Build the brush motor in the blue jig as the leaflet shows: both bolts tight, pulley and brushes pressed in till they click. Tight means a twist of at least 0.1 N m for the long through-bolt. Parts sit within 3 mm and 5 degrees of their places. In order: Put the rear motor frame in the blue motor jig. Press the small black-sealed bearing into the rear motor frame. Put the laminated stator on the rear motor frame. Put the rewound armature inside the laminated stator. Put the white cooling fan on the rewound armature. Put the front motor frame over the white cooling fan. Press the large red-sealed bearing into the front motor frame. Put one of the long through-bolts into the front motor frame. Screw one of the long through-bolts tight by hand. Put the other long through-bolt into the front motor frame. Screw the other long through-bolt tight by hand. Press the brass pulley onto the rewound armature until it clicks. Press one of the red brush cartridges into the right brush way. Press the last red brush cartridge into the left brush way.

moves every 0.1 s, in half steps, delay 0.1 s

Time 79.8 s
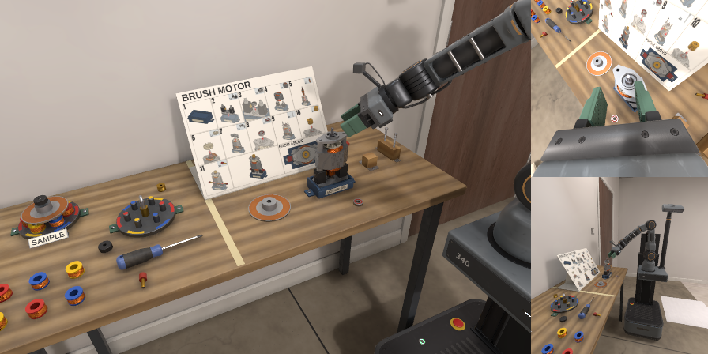C533 R545605466421560514516499599045e630529406

R528556467499468498500
R525580470499462498500
R520596475499458498500
R517602478499458498500
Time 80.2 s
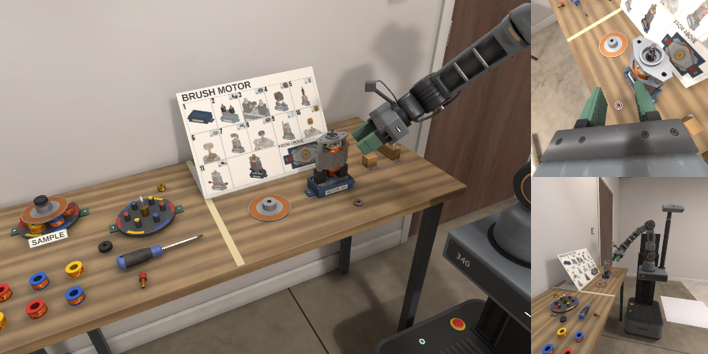C533 R551617459421561495494499600045e627529411

R512592482499462498500
R509576485499468498500
R509552490499478498500
R507534495499486498500
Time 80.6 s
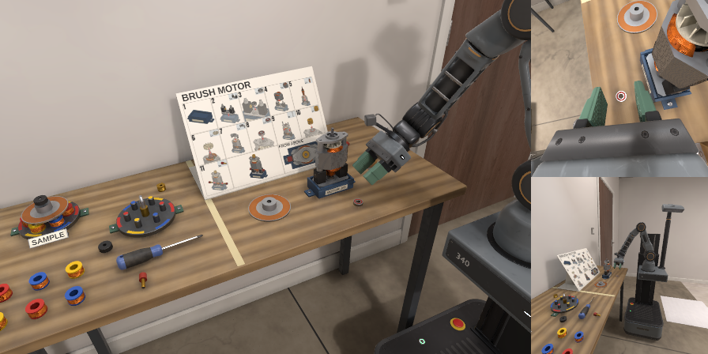C533 R554636455426562474466500594045e616535429

R503516497
R501504497500498500500
hold
R500500500
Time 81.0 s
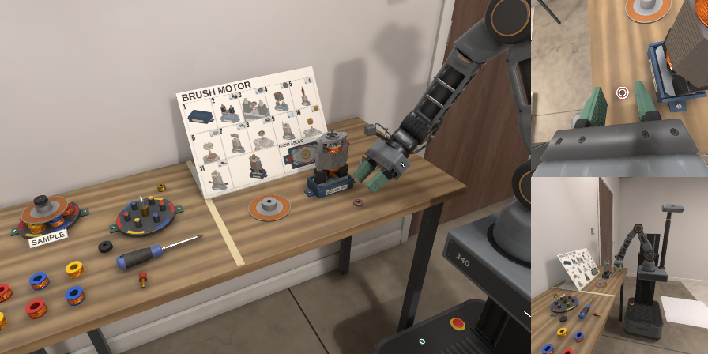C533 R555641454428563469460500592045e614538433

R498502501
R493510499
R487518495
R482528492
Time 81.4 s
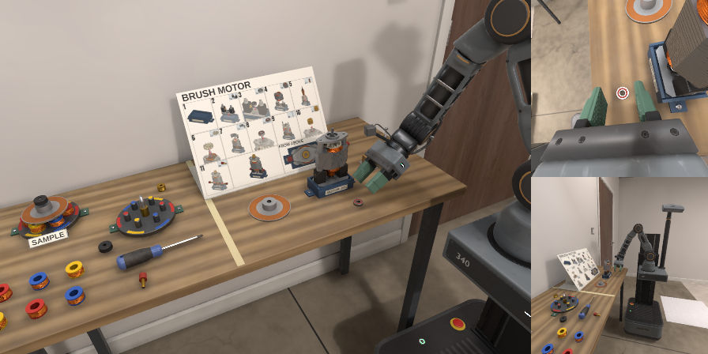C533 R554642454428562469460500592045e613538433

R479534491
R484532493
R490524496
R494516496
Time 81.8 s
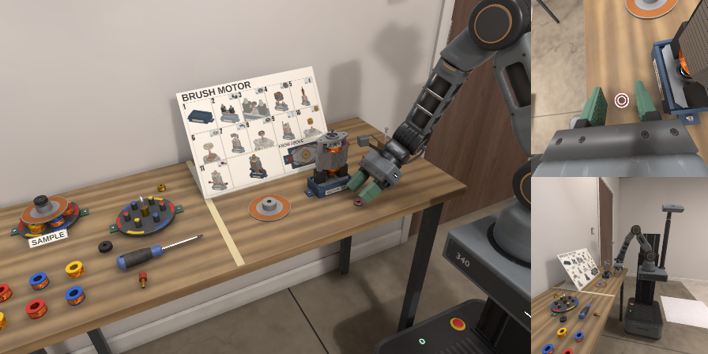C533 R550648452429563469460500592045e608542437

R495512498
R498508501
hold
hold
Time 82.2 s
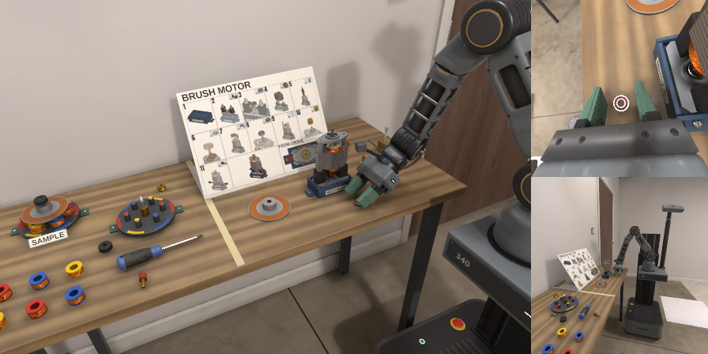C533 R549651452429562469460500592045e606543439

R500498500500500500460
R500500500500500500460
R499500498500500500460
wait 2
R500500500500500500464
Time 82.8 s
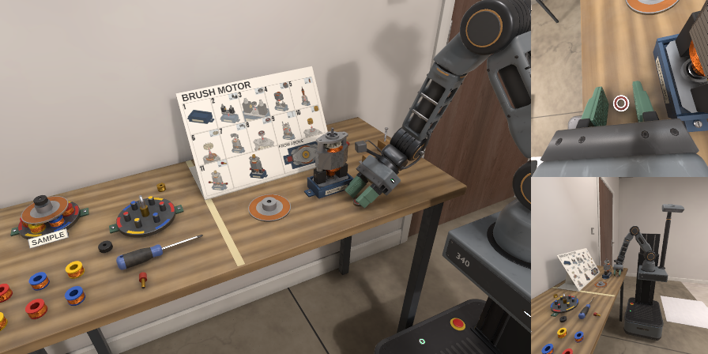C533 R549651452428562469460500592036e606543439

hold
hold
hold
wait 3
R501486502
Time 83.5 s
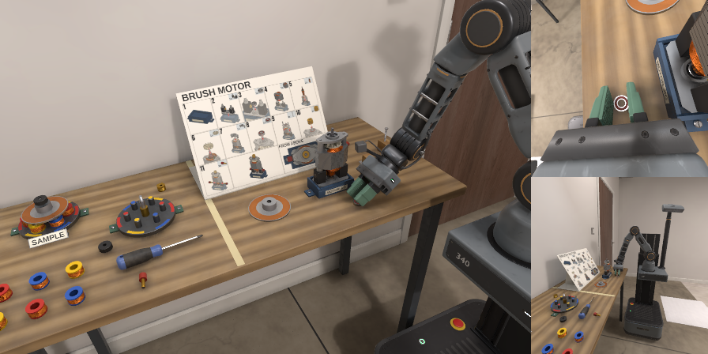C533 R549651452428562469460500592024e606543439

R501468502500502500500
R498446505500506500500
R495430509500510500500
R495410513500516500500
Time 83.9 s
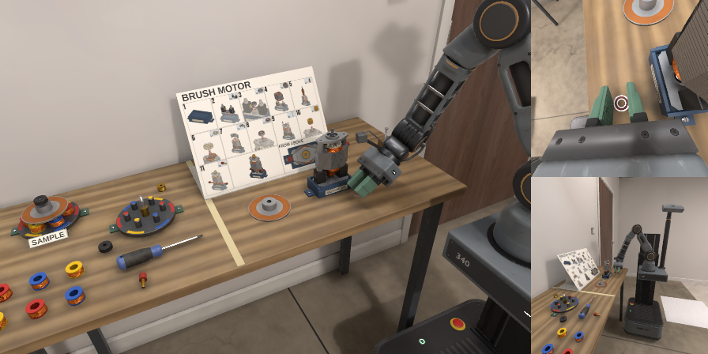C533 R549643453428562471463500593024e609540435

R493396516500518500500
R491392521500520500500
R488394529500520500500
R484398541500520500500
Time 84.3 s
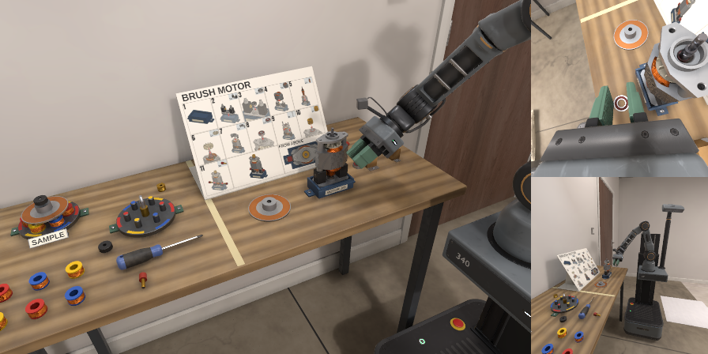C533 R548621456424562481476500597024e620532419

R478408552500520500500
R476430562500518500500
R476450564500516500500
R480470551500512500500
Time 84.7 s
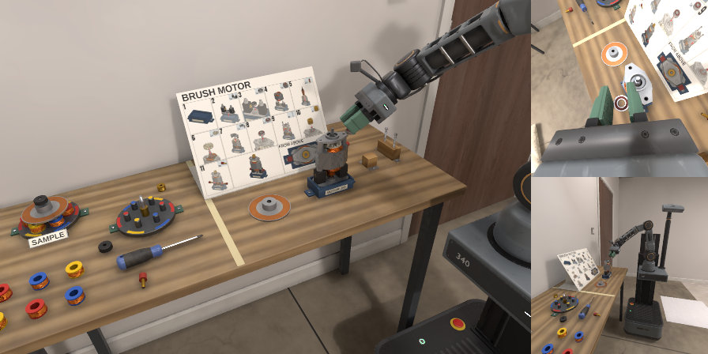C533 R543603467422563492489500599024e625530413

R486484534500508500500
R493494516
R498500505
hold
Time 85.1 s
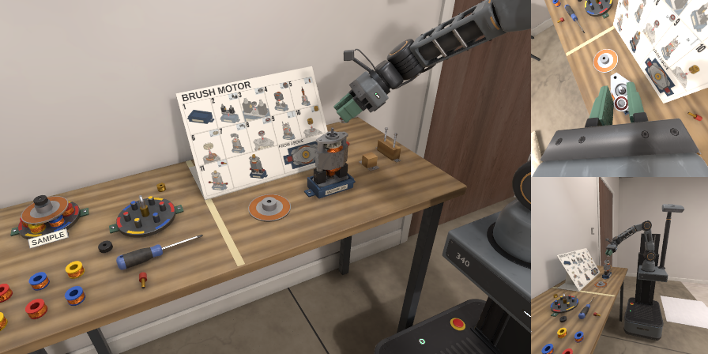C533 R541600474422563495494500600024e624530415

R500500500
R497500499
R486504497
R471508497
R466512497
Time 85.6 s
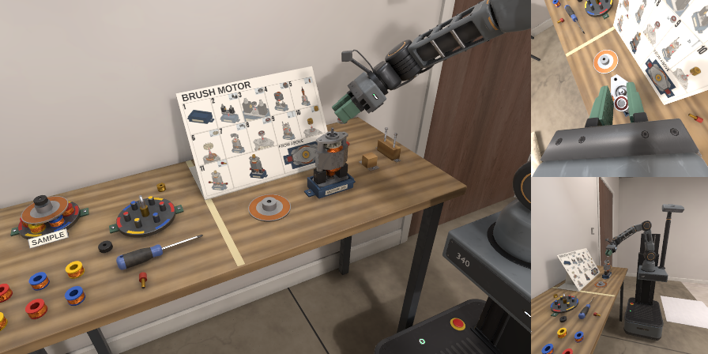C533 R539601473422563495494500600024e623530416

R468514496
R481518497
R493520499
R500518500
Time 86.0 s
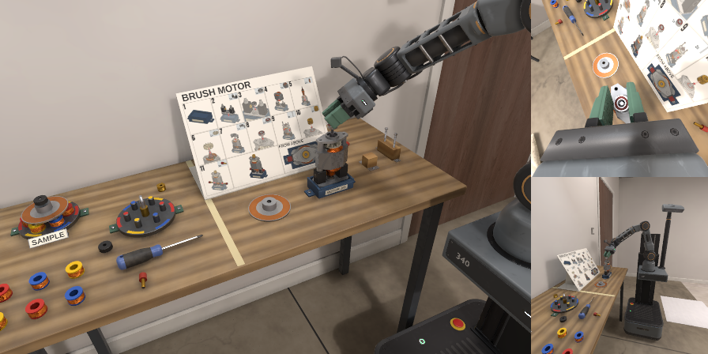C533 R533604473422563495494500600024e619532419

R500516500
R500510500
hold
hold
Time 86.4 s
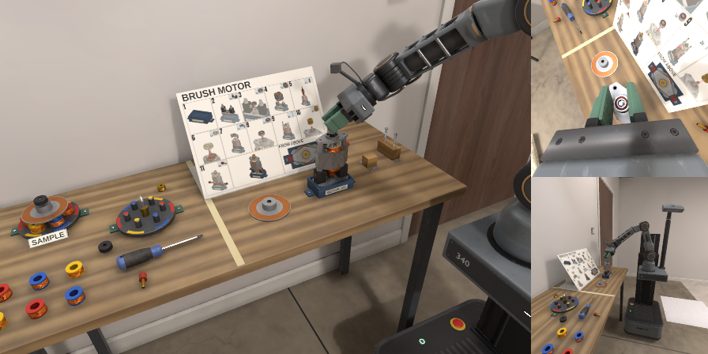C533 R533607473422563495494500600024e618532420

R500506500
R500512500
R501512502
R503510501
hold
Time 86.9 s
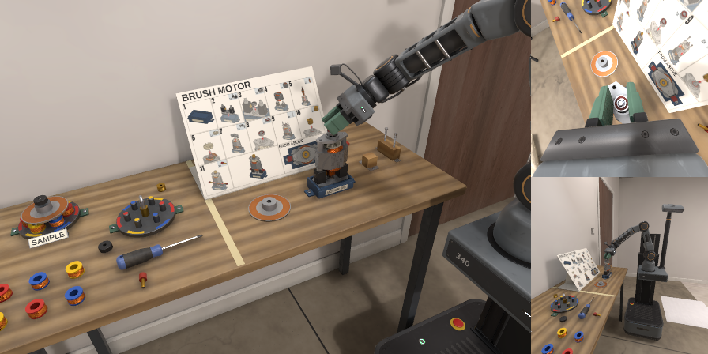C533 R533608473422562495494500600024e618532420

R500510500
hold
hold
R497508499501498497510
hold
